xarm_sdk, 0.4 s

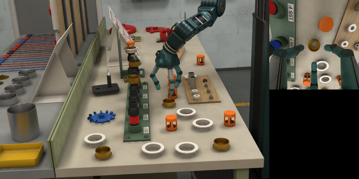R 399 316 82, 0 0 -100, -92 39 0, 66, tips 0 -42 152, 36 21 152, -36 21 152. Base. Camera 548 1869 668, -1 -94 -35, -100 3 -7
arm.set_servo_cartesian([398.6, 316.1, 81.8, -179.9, 0.1, -112.9])
arm.set_gripper_position(382)
arm.move_thumb(0.0, -41.6, 152.5)
arm.move_index(36.1, 20.8, 152.1)
arm.move_middle(-35.7, 20.6, 152.1)
base.move(0.0, 0.0, 0.0)

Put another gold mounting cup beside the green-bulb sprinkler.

arm.set_servo_cartesian([398.2, 315.9, 70.5, -179.9, 0.1, -113.0])
arm.move_thumb(0.0, -41.4, 152.5)
arm.move_index(36.7, 21.1, 152.0)
arm.move_middle(-35.3, 20.6, 152.1)
base.move(-0.1, 0.0, 0.0)
